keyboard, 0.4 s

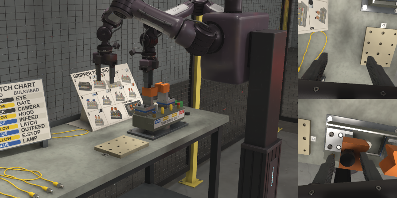R 3 432 1926, 0 100 0, 39 0 92, 46. L -192 397 1845, 0 100 1, 79 0 -61, 70. Base. Camera 657, 0 25 97, 100 -1 0

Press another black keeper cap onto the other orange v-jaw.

R> d21 r24 w28 e3
